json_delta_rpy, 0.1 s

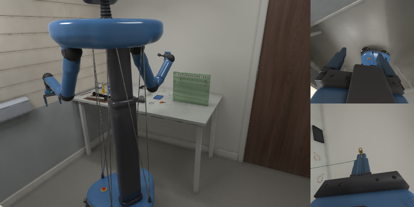R 420 -691 451, 92 -38 -2, -2 -11 99, 2. L 561 348 134, 0 0 -100, 0 -100 0, 94. Base. Camera -1236 435 716, 80 -48 -36, -52 -85 -2

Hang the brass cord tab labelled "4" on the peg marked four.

{"right": {"position": {"x": -11.8, "y": 6.9, "z": 4.0}, "rotation": {"roll": 1.5, "pitch": -1.9, "yaw": -0.5}, "grip": 0.00}}
